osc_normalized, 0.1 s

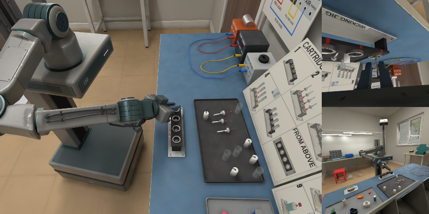R 532 -86 73, 48 67 -56, -82 58 0, 13. Base. Camera 617 -579 652, -18 63 -76, 97 22 -4

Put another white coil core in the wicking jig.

[0.000, 0.000, 0.000, 0.000, 0.000, 0.000, 0.76, 0.000, 0.000, 0.000]
